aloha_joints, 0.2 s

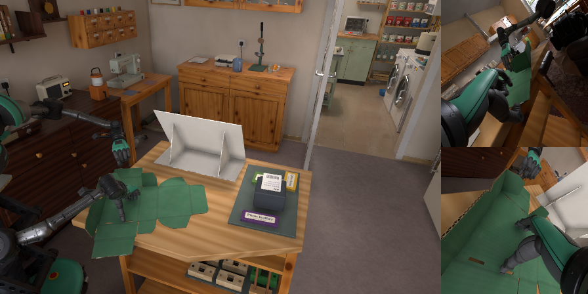R joints 57 23 -40 79 75 -80 -56, 559 -54 14, 10 3 -99, 3 100 4, 96, tips 15 -12 123, 21 106 124, 4 106 125, -13 107 122, -28 104 102. L joints 48 70 -54 93 144 -53 -91, 488 224 20, 17 -47 -86, -19 84 -50, 27, tips 16 -18 106, 16 -76 108, 6 -43 74, -10 -40 66, -22 -39 59. Torso joints 230. Base. Camera 801 -950 791, 11 86 -49, 99 -11 3
[0.833, 1.218, -0.947, 1.617, 2.505, -0.931, -1.582, 0.28, 0.016, -0.018, 0.106, 0.016, -0.076, 0.108, 0.006, -0.043, 0.074, -0.010, -0.040, 0.066, -0.022, -0.039, 0.059, 0.994, 0.399, -0.699, 1.380, 1.301, -1.399, -0.983, 1.00, 0.015, -0.012, 0.123, 0.021, 0.106, 0.124, 0.004, 0.106, 0.125, -0.013, 0.107, 0.122, -0.028, 0.104, 0.102, 0.230, 0.000, 0.000, 0.000]

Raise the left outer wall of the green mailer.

[0.839, 1.201, -0.950, 1.594, 2.497, -0.941, -1.580, 0.29, 0.016, -0.018, 0.107, 0.016, -0.076, 0.108, 0.006, -0.043, 0.074, -0.010, -0.040, 0.066, -0.021, -0.039, 0.059, 0.981, 0.384, -0.718, 1.332, 1.284, -1.381, -0.994, 0.93, 0.024, 0.007, 0.127, 0.021, 0.106, 0.124, 0.001, 0.100, 0.128, -0.013, 0.107, 0.122, -0.028, 0.104, 0.102, 0.229, 0.000, 0.000, 0.000]
